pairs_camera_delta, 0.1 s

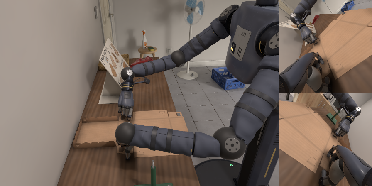R -56 124 1072, -8 89 45, 5 45 -89, 28, tips 15 17 107, 16 78 108, 6 43 74, -10 40 66, -22 39 60. L -45 241 869, -8 84 53, 3 53 -84, 29, tips 15 -17 107, 16 -78 108, 6 -43 75, -10 -40 66, -21 -39 60. Base. Camera 636, -5 -87 -50

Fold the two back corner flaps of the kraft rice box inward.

R: position x=+0 y=+3 z=+1 rotation rx=-0.1 ry=+0.1 rz=+0.0 grip=+1 thumb thumb_x=+1 thumb_y=-1 thumb_z=+0 middle middle_x=+0 middle_y=+0 middle_z=+0 ring ring_x=+0 ring_y=+0 ring_z=+0 little little_x=+0 little_y=+0 little_z=+0 | L: position x=+0 y=+2 z=+1 rotation rx=+0.1 ry=+0.0 rz=-0.1 grip=+1 thumb thumb_x=+1 thumb_y=+0 thumb_z=+0 index index_x=+0 index_y=+0 index_z=+0 middle middle_x=+0 middle_y=+0 middle_z=+0 ring ring_x=+0 ring_y=+0 ring_z=+1 little little_x=+1 little_y=+0 little_z=+0 | base forward=+0 left=+0 turn_left=+0.0
